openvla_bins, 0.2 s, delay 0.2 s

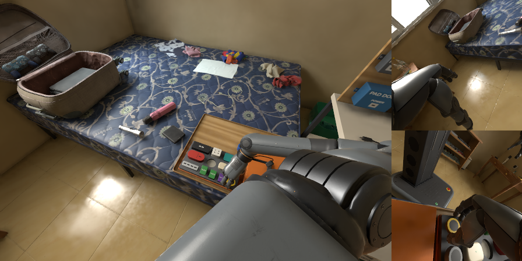R 164 230 697, 1 65 76, -79 47 -39, 43, tips 17 16 124, 26 76 125, 6 75 124, -14 43 57. L -573 294 261, 0 64 76, 62 60 -51, 96, tips 17 13 122, 29 -106 123, 6 -107 125, -18 -107 121. Base. Head -38 50. Camera 723, 0 -64 -77

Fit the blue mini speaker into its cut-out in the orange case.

131 111 119 128 128 128 162 128 128 128 128 128 128 128 128 128 128 128 130 128 128 128 128 128 128 255 128 128 128 128 128 128 128 128 128 128 128 128 128 128 128 128 128
